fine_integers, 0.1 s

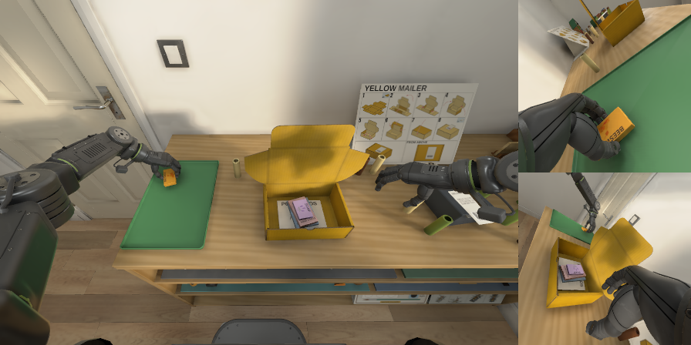R 400 -323 194, 9 11 -99, 64 76 14, 55, tips 12 6 104, 17 73 105, 4 73 105, -10 74 102, -23 75 91. L 600 332 28, 0 1 -100, -27 96 1, 36, tips 13 -16 104, 17 -64 105, 3 -64 105, -10 -63 102, -23 -61 92. Base. Head 0 49. Camera 132 0 583, 66 0 -75, 0 -100 0
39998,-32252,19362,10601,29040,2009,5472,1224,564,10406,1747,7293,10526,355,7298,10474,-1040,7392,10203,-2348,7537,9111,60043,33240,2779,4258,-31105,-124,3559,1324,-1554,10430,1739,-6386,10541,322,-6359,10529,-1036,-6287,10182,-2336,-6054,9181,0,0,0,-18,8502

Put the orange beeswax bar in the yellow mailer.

39961,-32272,19371,10599,29036,2000,5487,1225,542,10404,1743,7271,10523,352,7292,10478,-1043,7375,10202,-2348,7598,9135,59423,33041,7191,4253,-31106,-125,2078,1315,-2801,10212,1732,-5615,10435,332,-6027,10484,-1023,-6072,10138,-2329,-6100,9182,1,-10,-4,-29,8474
